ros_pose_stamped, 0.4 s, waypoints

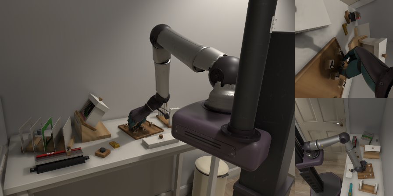R 591 -87 23, 53 -2 -85, 5 100 0, 15, tips 15 25 124, 15 68 125, 7 43 74, -10 41 66, -21 39 59. Base. Camera -237 653 533, 67 -68 -29, -70 -71 4
pose: {position: {x: 0.5907, y: -0.0869, z: 0.0229}, orientation: {x: 0.023, y: 0.961, z: -0.006, w: 0.274}}
gripper: {position: 0.0154}
thumb: {thumb_x: 0.0150, thumb_y: 0.0255, thumb_z: 0.1242}
index: {index_x: 0.0149, index_y: 0.0684, index_z: 0.1253}
middle: {middle_x: 0.0066, middle_y: 0.0433, middle_z: 0.0740}
ring: {ring_x: -0.0098, ring_y: 0.0406, ring_z: 0.0663}
little: {little_x: -0.0215, little_y: 0.0395, little_z: 0.0592}
base: {forward: 0.0000, left: 0.0000, turn_left: 0.000}

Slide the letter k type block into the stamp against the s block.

pose: {position: {x: 0.5907, y: -0.0872, z: 0.0229}, orientation: {x: 0.029, y: 0.961, z: -0.009, w: 0.274}}
gripper: {position: 0.0081}
thumb: {thumb_x: 0.0150, thumb_y: 0.0305, thumb_z: 0.1242}
index: {index_x: 0.0149, index_y: 0.0624, index_z: 0.1254}
middle: {middle_x: 0.0065, middle_y: 0.0426, middle_z: 0.0732}
ring: {ring_x: -0.0098, ring_y: 0.0406, ring_z: 0.0650}
little: {little_x: -0.0212, little_y: 0.0394, little_z: 0.0589}
base: {forward: -0.0001, left: -0.0001, turn_left: 0.000}
